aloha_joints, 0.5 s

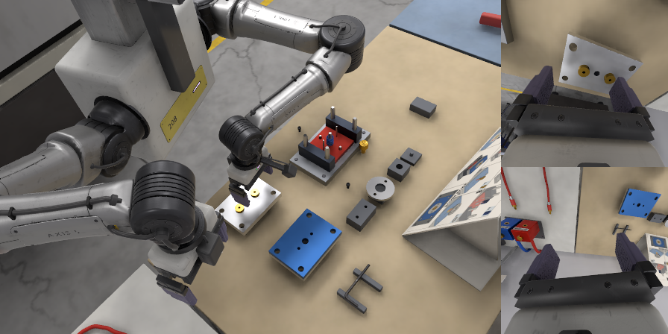R joints -5 125 20 110 127 -90 27, 388 -409 370, 0 0 -100, 0 100 0, 94. L joints 88 1 -95 117 86 -87 -72, 294 -95 91, 0 0 -100, -16 -99 0, 94. Torso joints 306. Base. Camera 650 -594 967, -35 49 -80, 90 40 -15
[1.531, 0.012, -1.660, 2.050, 1.498, -1.513, -1.261, 1.00, -0.081, 2.179, 0.350, 1.912, 2.220, -1.574, 0.477, 1.00, 0.306, 0.000, 0.000, 0.000]

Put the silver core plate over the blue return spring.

[1.517, -0.063, -1.678, 2.008, 1.478, -1.500, -1.385, 1.00, -0.080, 2.178, 0.349, 1.912, 2.220, -1.574, 0.477, 1.00, 0.306, 0.000, 0.000, 0.000]
